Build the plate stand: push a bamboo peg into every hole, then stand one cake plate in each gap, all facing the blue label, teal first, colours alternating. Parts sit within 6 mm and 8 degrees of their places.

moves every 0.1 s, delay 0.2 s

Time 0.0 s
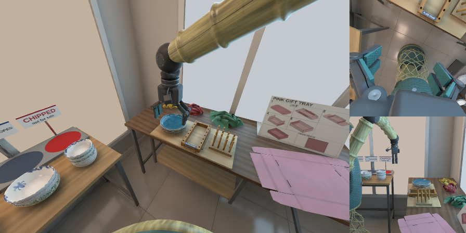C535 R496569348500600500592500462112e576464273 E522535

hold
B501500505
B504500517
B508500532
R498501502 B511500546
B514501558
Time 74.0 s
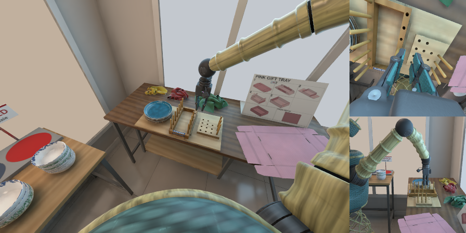C543 R542606390500600501594500465022e608482319 E489543

R547502487e534507474
R548503487e533508473
R544502488e530509474
R527501492e517505485
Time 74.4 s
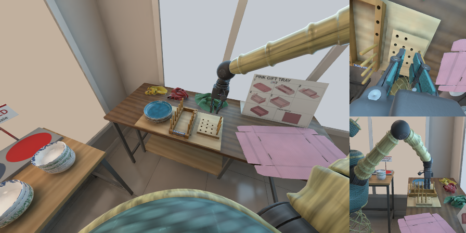C543 R563607384499600500594501465022e625484307 E489543

Re504501496
hold
hold
R500511500
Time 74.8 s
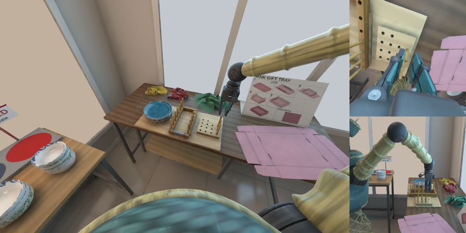C543 R572608381499600500594501465022e634487299 E489543

R500523500
R499525501e497506514
R499519500e498506511
R500510499e499504506
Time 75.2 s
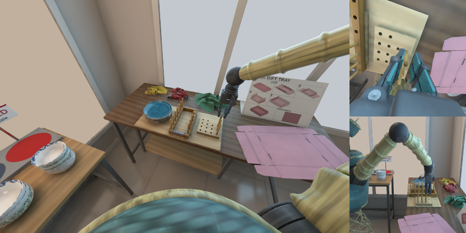C543 R572615381500600500594500465022e632488302 E489543

Re500502502
hold
R499499500500500500478
hold
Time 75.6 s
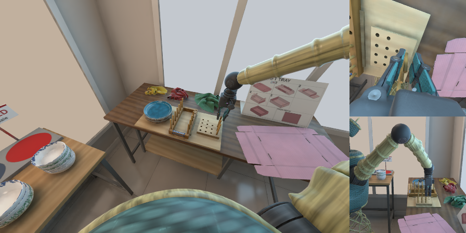C543 R572619381500600500594500465022e632490306 E489543

hold
hold
R500497499
R500483500
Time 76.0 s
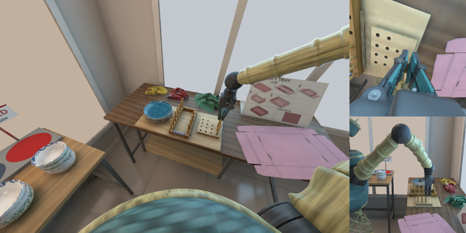C543 R572619382500600500594500465009e632490306 E489543

R498468501e502492485
R489466504e496491491
R479473510e487491503
R469486517e477492518
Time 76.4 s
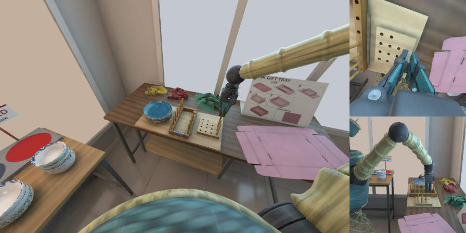C543 R571609382500600500594500465009e632488302 E489543

R461497521e470495528
R458501522e467497531
R458501523e467498530
R460501522e468500528
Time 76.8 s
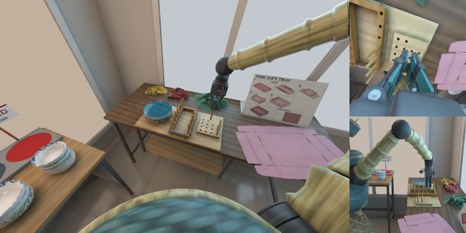C543 R557604390501600499594499465009e623484308 E489543

R461503520e470502525
R466506517e473504523
R475509513e480504518
R486506507e489503510
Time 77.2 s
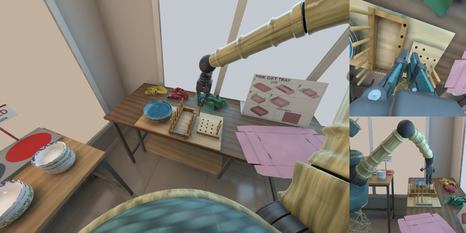C543 R540605399501600499594499465009e607484321 E489543

Re497502503
hold
hold
R500500500
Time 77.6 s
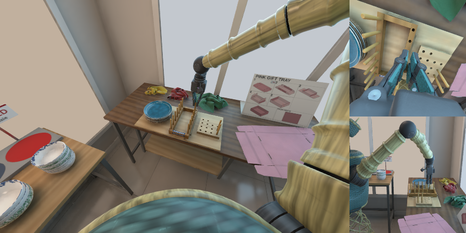C543 R535607402500600500594500465009e601485327 E489543

hold
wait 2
R499500500
hold
hold
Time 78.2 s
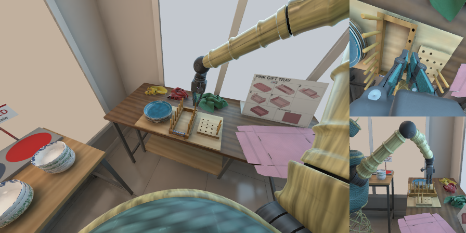C543 R535607402500600500594500465009e602485326 E489543

hold
R499503499
R499507499
R499511500
R500513500
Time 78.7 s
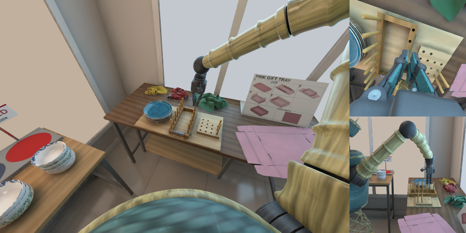C543 R534608402500600500594500465009e601485327 E489543

R500516499
R500517499e499507508
R500513500
R500508500
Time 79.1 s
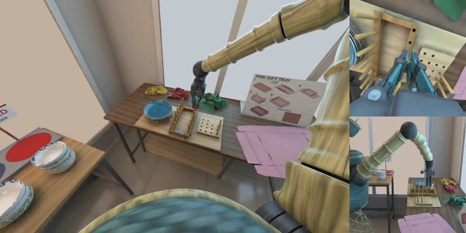C543 R534614402500600500594500465009e600487329 E489543

hold
hold
R500501500500500500513
R500497500
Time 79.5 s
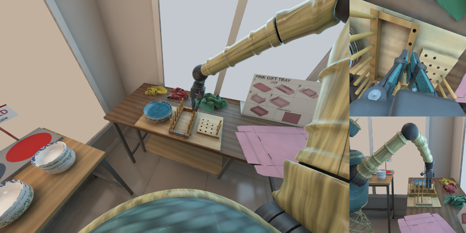C543 R534617402500600500594500465009e600488331 E489543

R500481500
R502466497e509488483
R515472486e520489477
R530486476e529492472
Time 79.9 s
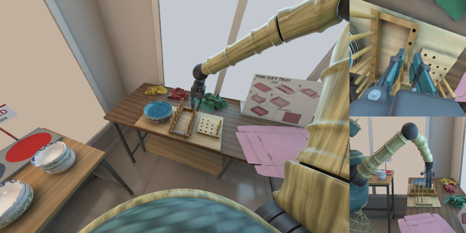C543 R534614401500600500594500465022e600487329 E489543

R538497471e534496470
R540501468e535498469
R539502467e535499468
R539502467e534501467
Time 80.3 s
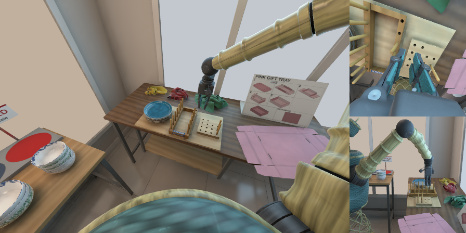C543 R546606393500600500594500465022e612483317 E489543

R541503467e533503465
R537503469e530504466
R522502481e517502480
R507500494e503500495
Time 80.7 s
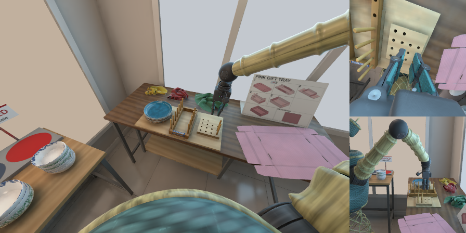C543 R563608378499600501594501465022e628484302 E489543

Re498499501
hold
hold
hold
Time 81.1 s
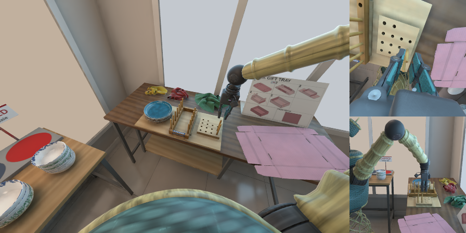C543 R569608373500600500594500465022e633484296 E489543

R499512500
R500523499e497505513
R501524499e497507514
R500519500e497505511
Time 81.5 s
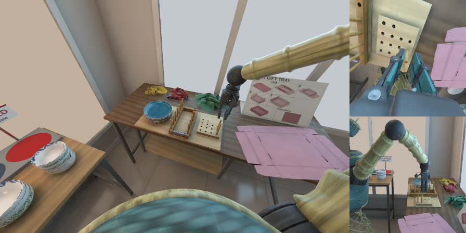C543 R569610374500600500594500465022e632485298 E489543

R499511500e498503507
Re500501502
hold
R500499499500500500478
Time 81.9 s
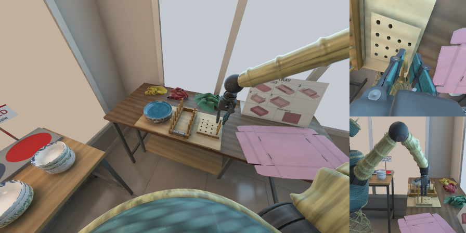C543 R569619373500600500594500465022e631487302 E489543

hold
hold
hold
R500497500
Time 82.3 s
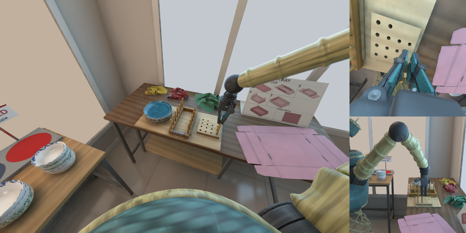C543 R569619373500600500594500465009e631487302 E489543

R500481500e503495489
R498466502e503492482
R489465511e495492493
R480475522e485494511
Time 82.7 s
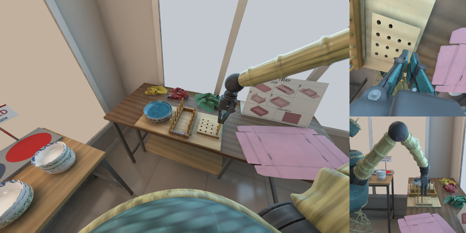C543 R569616373500600500594500465009e632486300 E489543

R472488534e475496528
R468498538e470500536
R467501539e469503537
R466500539e469505536
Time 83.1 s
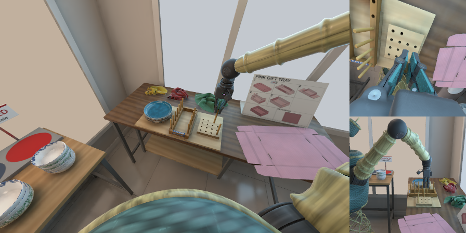C543 R562604382501600499594499465009e626483304 E489543

R466501540e468507534
R467503539e469509532
R473507532e474509528
R480509524e480508522
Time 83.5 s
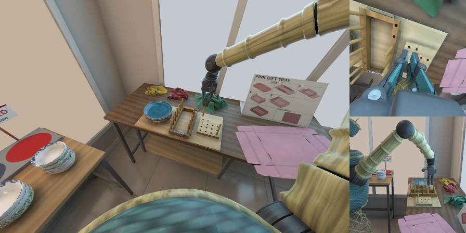C543 R547604400501600499594499465009e611485320 E489543

R489507513e490506512
R496502504e497502503
hold
hold
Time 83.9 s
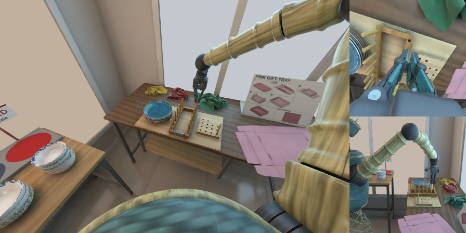C543 R538607411500600499594499465009e602488330 E489543

R500504499
R500509499
R500511499
R500512499
